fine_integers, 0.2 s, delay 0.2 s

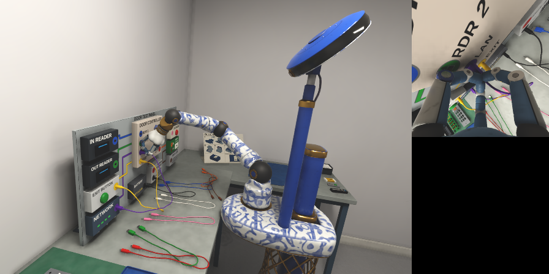R 651 61 287, 56 -2 -83, -83 -8 -56, 0, tips 0 -4 129, 7 7 134, -9 6 134. Base. Camera 137 1055 663, 19 -95 -24, -97 -22 8
65148,6144,28703,-19711,18200,-6189,0,0,-384,12921,699,660,13427,-891,558,13432,0,0,0

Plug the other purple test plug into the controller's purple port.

64329,6224,29954,-19721,18203,-6183,2384,0,-1960,13349,1707,1012,13228,-1851,1001,13271,54,0,-3
